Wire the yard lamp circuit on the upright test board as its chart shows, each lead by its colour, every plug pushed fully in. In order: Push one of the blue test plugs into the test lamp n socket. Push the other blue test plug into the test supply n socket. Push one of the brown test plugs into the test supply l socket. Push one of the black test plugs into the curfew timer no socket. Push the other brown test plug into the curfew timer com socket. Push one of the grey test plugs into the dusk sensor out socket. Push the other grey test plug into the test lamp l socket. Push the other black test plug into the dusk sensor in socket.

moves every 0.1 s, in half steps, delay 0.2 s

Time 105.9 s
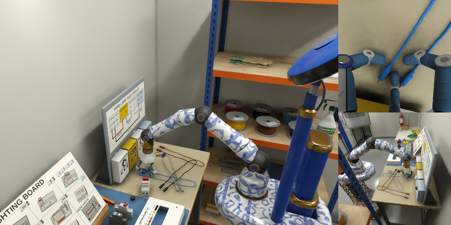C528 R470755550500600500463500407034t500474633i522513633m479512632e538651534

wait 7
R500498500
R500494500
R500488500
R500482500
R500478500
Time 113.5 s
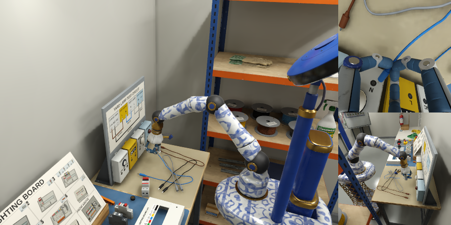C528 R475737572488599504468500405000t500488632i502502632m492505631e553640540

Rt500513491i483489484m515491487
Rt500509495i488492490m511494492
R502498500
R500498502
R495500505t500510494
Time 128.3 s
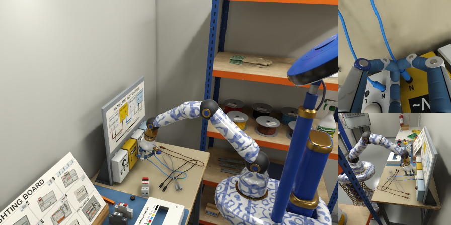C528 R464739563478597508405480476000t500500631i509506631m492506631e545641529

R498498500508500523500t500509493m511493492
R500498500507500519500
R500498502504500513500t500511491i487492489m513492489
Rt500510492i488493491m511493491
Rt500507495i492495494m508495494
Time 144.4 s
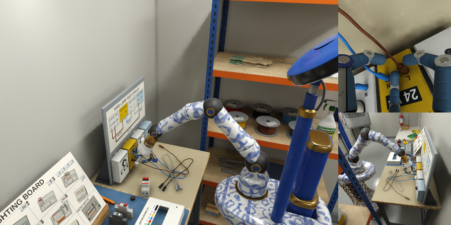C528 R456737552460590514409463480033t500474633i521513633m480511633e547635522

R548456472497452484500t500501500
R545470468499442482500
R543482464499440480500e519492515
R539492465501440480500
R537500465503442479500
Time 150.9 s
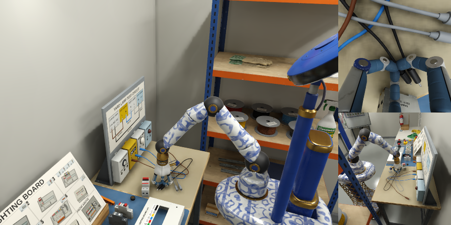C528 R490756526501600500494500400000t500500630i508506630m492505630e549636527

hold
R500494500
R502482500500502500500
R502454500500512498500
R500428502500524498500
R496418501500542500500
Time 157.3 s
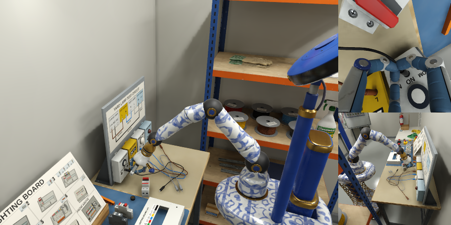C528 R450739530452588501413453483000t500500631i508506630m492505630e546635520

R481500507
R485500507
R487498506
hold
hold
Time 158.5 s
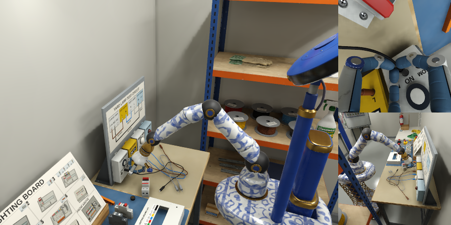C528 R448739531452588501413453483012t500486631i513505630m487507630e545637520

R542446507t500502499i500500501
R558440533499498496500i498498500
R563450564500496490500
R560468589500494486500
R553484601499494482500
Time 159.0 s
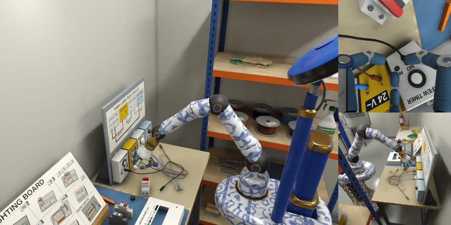C528 R457729534453588500413454482035t500475633i523514633m479512633e554630521

R548492606500492478500
R548492608502490477500
R550490607502492477500
R548490606502492475500
R546494606504490475500
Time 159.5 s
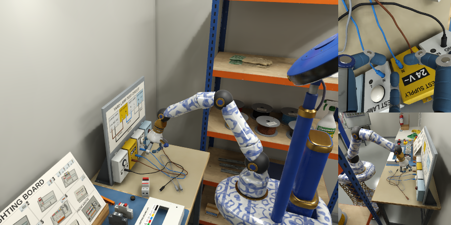C528 R472724561469595498408469475034t500475633i522513633m479513633e560630533

R544500606504492477500
R538516605505492479500
R528532605505492481500
R516546595503494483500
R507552580502496488500
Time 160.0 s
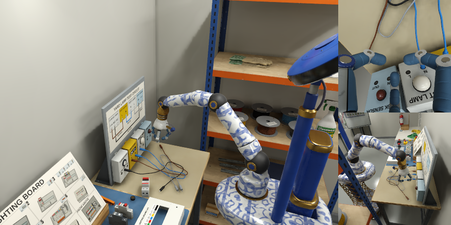C528 R485724590490600498406490467034t500475633i522513633m479513633e556641545

R501542557503498493500
R500526535
R500510514
R501502504
hold
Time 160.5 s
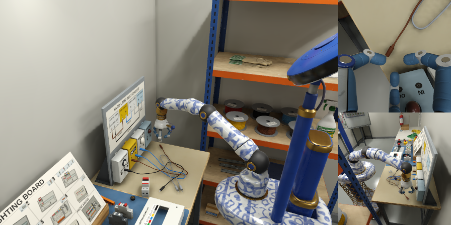C528 R488735609500600499407500463034t500475633i522513633m479513633e548661556

hold
R500510498
R499524496500502500500
R501544494
R501562492502502502500
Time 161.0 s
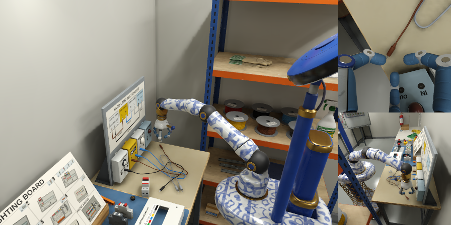C528 R488736609500600500407500463034t500475633i522513633m479513633e548661556

R501568494
R501560496500500500500
R500542500
R500524500
R500512500
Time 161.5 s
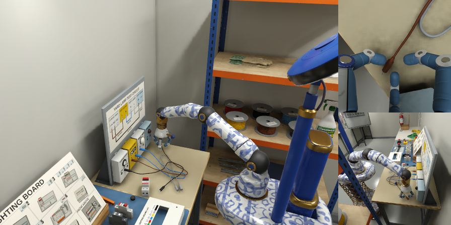C528 R488752608500600500406500465034t500475633i522513633m479513633e547664557

R500506500
hold
hold
Rt500504500i496498500m504497500
hold
Ri496498500m504497500
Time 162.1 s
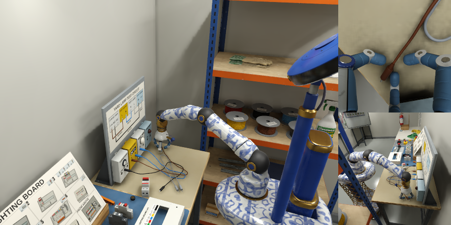C528 R488755608500600500406500465034t500475633i522513632m479513633e547666558

Rt500503500i496498500m504498500
Rt500503500i496498500m504498500
Rt500503500i496498500m504498500
Rt500503500i496498500m504498500
Rt500503500i496498500m504498500
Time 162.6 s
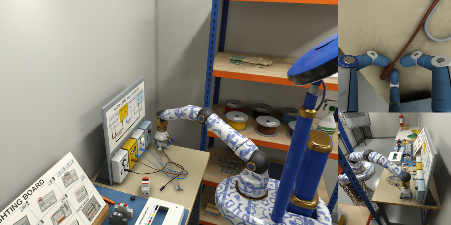C528 R488756608500600500406500465021t500481632i516509632m485509632e547666558

Rt500504500i496498500m504498500
Ri496497500m504498500
Rt500499500m499500500
Ri496497500m499500500
Ri496498500
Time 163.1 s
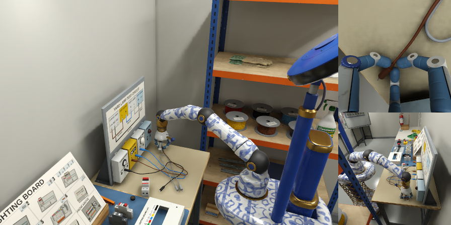C528 R488756608500600500406500465011t500485632i510506632m489507633e547666558

Ri496498500
Ri496498500
Ri496498500
Ri496498500
Ri496498500
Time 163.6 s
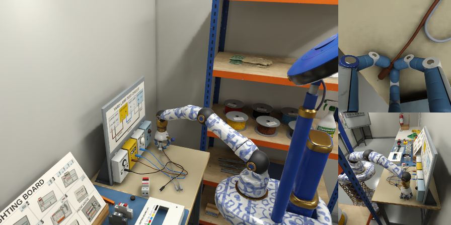C528 R488756608500600500406500465009t500483632i506504632m488507632e547666557

Ri496497500
Rt500504499i496497497m505497497
Rt500512494i488492488m514492489
Rt500519488i481489478m522487480
Rt500515490i483490482m518490485
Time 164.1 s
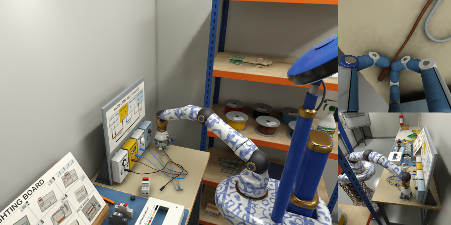C528 R488756608500600500406500465005t500484632i501501632m489506632e547666557

Rt500513492i484491485m516491488
hold
Ri484490485
Rt500513491i483490484m516491487
R500496500
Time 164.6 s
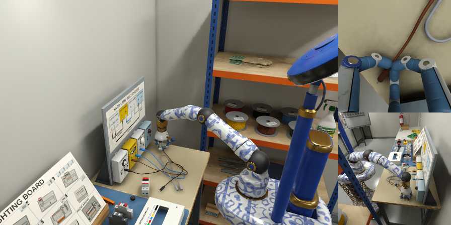C528 R488756608500600500406500465000t500487632i501501631m492504631e547666558

R500490500
R500468500
R500438500m516491486
R500414500500498500500
R500398500500492500500
R497398484500486500500t500515490i481489481m518490484
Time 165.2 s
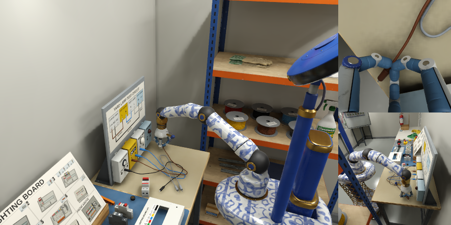C528 R488751608500600500406500465000t500487632i501501632m492504631e548662557

R493410457500482500500t500517488i479488478m520489481
R484440428500476500500t500518486i477487474m522488478
R478472406500472498500t500515489i480488480m519489483
R477494396500470498500t500513491i483490483m516491486
R476500391502468498500
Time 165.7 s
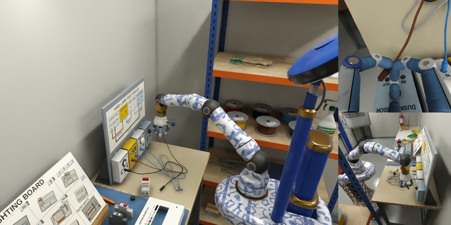C528 R486725602499600501411500454000t500488632i501501632m492504631e551649550

R476500391504468497500m517491486
R476500391507468495500t500515489i480488480m519489483
R475500389513466492500t500514490i481489482m518490485
R473500389517466493500t500513491i482489483m517490486
R476500391517466493500
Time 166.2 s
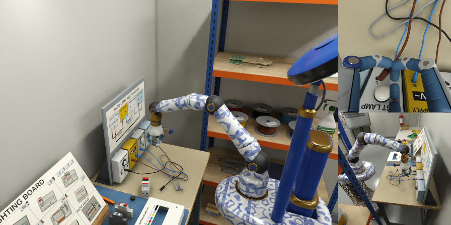C528 R479724570501600505431504428000t500487632i501501632m492505631e551638536

R476500391519468493500t500514490
R476500391521470494500
R475500389520472497500
R474504391520476497500
R470510395518480499500
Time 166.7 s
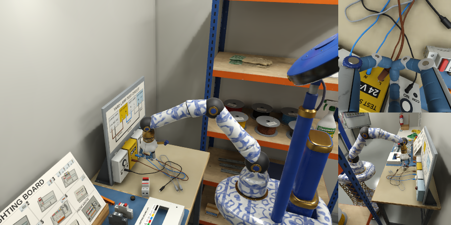C528 R473724543503598521455521413000t500487632i501501632m492504632e547634518

R456528420514486500500
R439552464510494500500
R435564497506498501500t500515490i481489481m518490484
R447554511t500517488i479488478m520489481
R468536513t500518486i477487475m522488478
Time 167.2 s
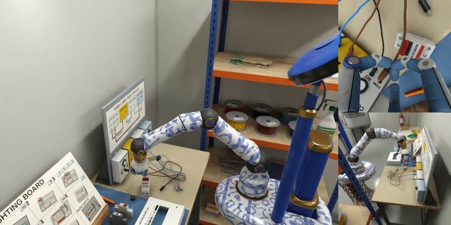C528 R461730517500592539473537411000t500487632i501501632m492504632e537642504

R484520511t500519485i476486473m523487477
R493508505t500518487i478487476m522488479
Rt500514490i481489482m518490485
Ri482489482m517490485
hold
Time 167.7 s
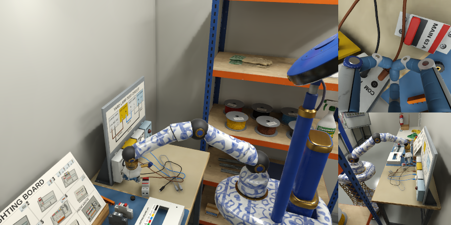C528 R453739519500592540473538412000t500488632i501501632m492504632e529653503

hold
R496498503
R493496505
R489496506500498500500
R487496506
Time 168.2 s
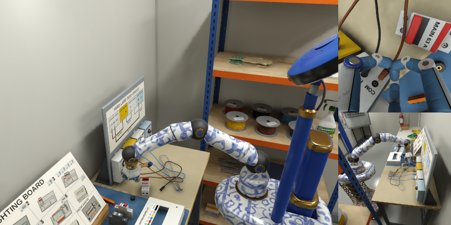C528 R453739519499592540473538412000t500488633i501501632m492504632e529653504

R489500506
R493502505
R493502505502498502500
R492500503503498504500
R494496501504496513500
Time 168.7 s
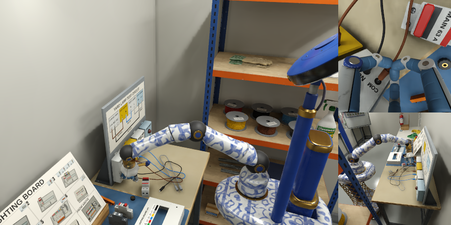C528 R449739521499592540474538411000t500488633i501501632m492504632e528656504

R494494499508490523500t500515489i481488480m519489483
R496492499511488527500t500517487i479487477m521488480
R496494499510490525500t500518485i477486474m522487477
R496496501507492519500t500519484i476486472m523487476
R498498500504494513500t500519485i476486473
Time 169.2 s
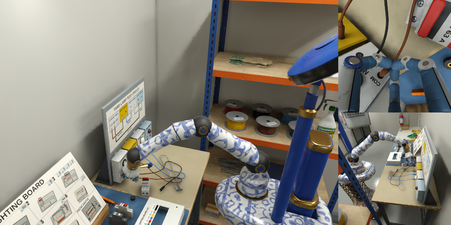C528 R448738521481587545473540412000t500488633i501501632m492504632e532648502

R498500500501496508500t500517487i479487477m521489480
Rt500514490i481489481m518490484
Rt500511492i484490485m515492487
Rt500509494i487492489m512493491
Rt500506496i490494492m509495494
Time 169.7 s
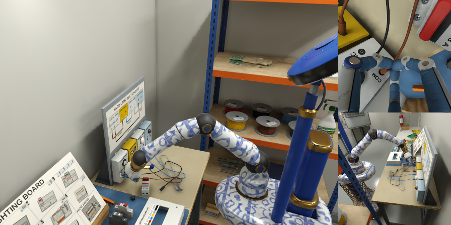C528 R447738521472584547473540412000t500488632i501501632m492504632e536644500

R494500501t500504498i494496496m505497497
R490500504
R487500506t500504498
R481500507
R479500508
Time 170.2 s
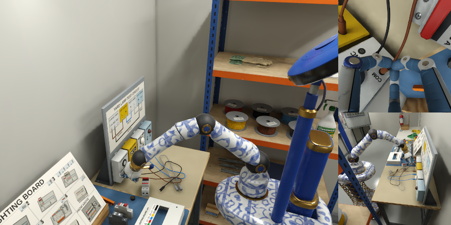C528 R447738521472584547473540412000t500487633i501501633m491505633e535644500

R481500507t500505497
R487500506i491496494m506496496
Rt500506496i490495493m506496495
Rt500507496i489495493m507495495
Rt500508495i488494492m507495494
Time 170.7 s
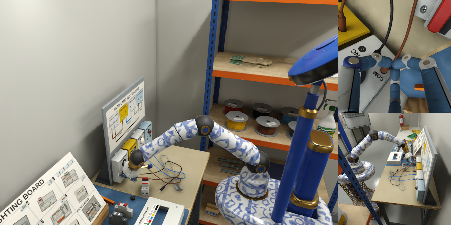C528 R445737522472584547473540412002t500487633i504501634m493505633e534646500

Ri487493491m508494494
R491502506
R492502503t500504496i494497494m503497496
R496502503t500496499i507505498m494503499
R498502502t500491500i515510499m487506500
R500500502t500490501i517510500m487506501
Rt500493500i514508501m488505502
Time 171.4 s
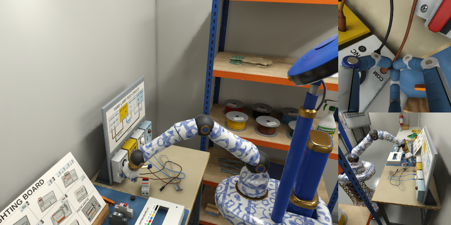C528 R445737522471584547473540412006t500485632i506503632m491506631e534646500

R505494495i506503501m495503501
R520472485
R535452476500506498500
R543452477498528498500
R542464483493550497500
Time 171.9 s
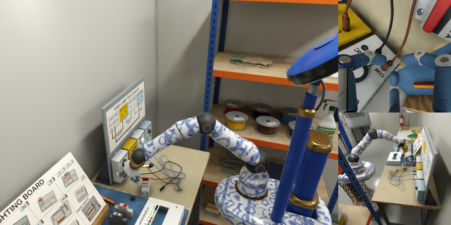C528 R448733520472584547473540412032t500476632i521512633m479512633e536643500

R539476489491562495500
R538486496491566497500
R536492500491566497500
R535496502490568500500
R533498505490566502500
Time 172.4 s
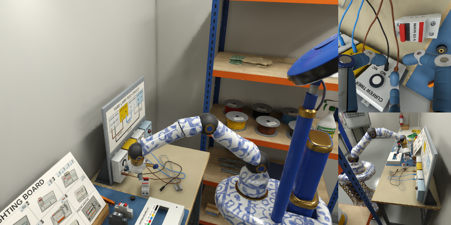C528 R458726517494587549438536430032t500476632i521512633m479512633e537642496

R531500505490566502500
R529500505490566502500
R529500505492566503500
R530500507493564505500
R529500505493564505500
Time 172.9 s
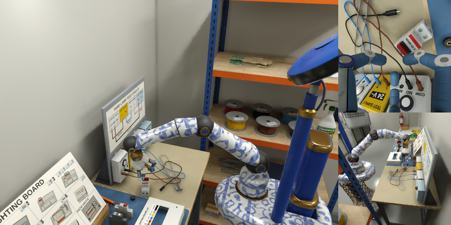C528 R468725517521591536407530478032t500476632i521512633m479512633e534646499

R529500505493564505500
R530500507495564507500
R529498505495564509500
R527498506497564509500
R527498504497564509500
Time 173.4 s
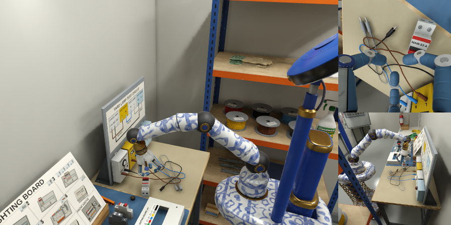C528 R477726518531594512412524541032t500476632i521512633m479512633e536644504

R529498503499564508500
R531498505501564508500
R529500505501564508500
R529500503502564510500
R531500503504564510500
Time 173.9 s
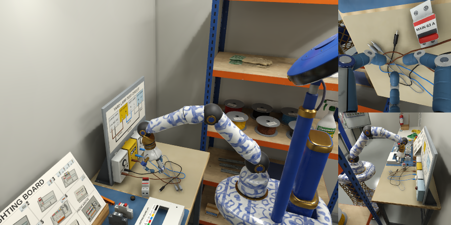C528 R485725519524597494451517585032t500476632i521512633m479512633e543635506

R533500503505566507500
R531500503505564505500
R531502503505564505500
R531504503507564505500
R533506501509564505500
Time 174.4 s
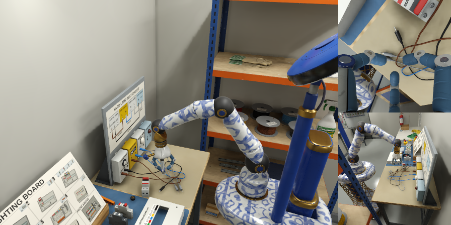C528 R493726519510599488509511599032t500476632i521512633m479512633e554626505

R534508498509564503500
R535508500508564501500
R535512500508564501500
R536516500508564501500
R536518498508564499500
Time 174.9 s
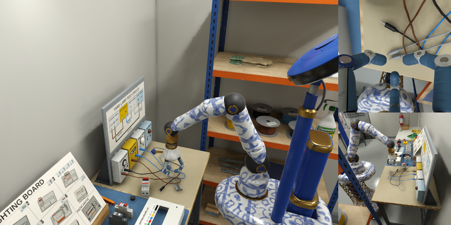C528 R501728520501600492560506579032t500476632i521512633m479512633e565620501

R538522498508560497500
R536524498508552497500
R530520499504534497500
R522516498502514498500
R512508500
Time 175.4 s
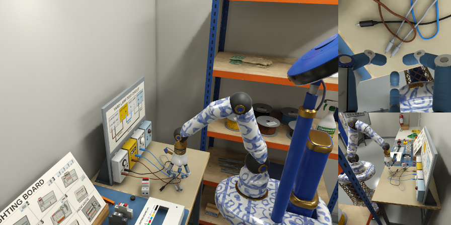C528 R512734520500600500595501531032t500476632i521512633m479512633e570618498

R504502499500500500500
hold
hold
R501510504t500502500i498499499m502499499
R502524510t500506497i492495495m508495495
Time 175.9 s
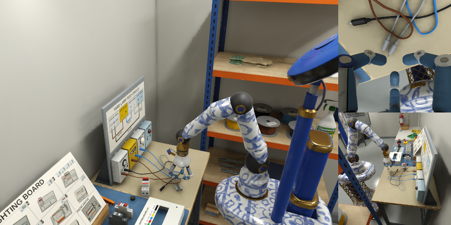C528 R515736520500600500596500527032t500476632i521512633m479512633e571618497

R501544518t500502500i497499499m502499499
R500560522t500506498i492496496m508495496
R501564516t500499502i502501503m498501503
R502560510t500501499i497498499m503498499
R501542504t500497502i504502503m496502503
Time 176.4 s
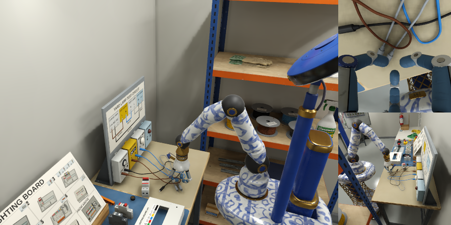C528 R515747523501600500596500528019t500481631i515509630m485509630e563621498

R500524502
R502512500
hold
R500506498i502501501
Rt500498502
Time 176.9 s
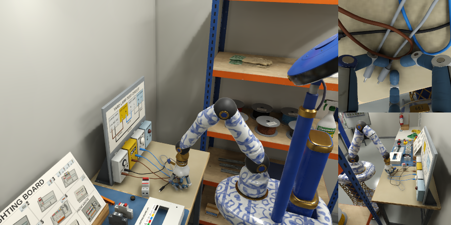C528 R515755524500600500596500527024t500480631i517510632m482510633e556625500

Rt500497502i502502501
Ri503502501
R500504498t500496503
R500502498
R500500498
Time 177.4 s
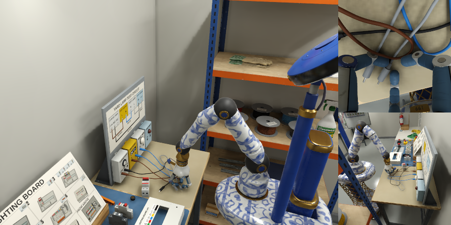C528 R515755524499600500596501527025t500480631i518511632m482510633e556625500

hold
R500500500i501500501
hold
Ri500500501
hold
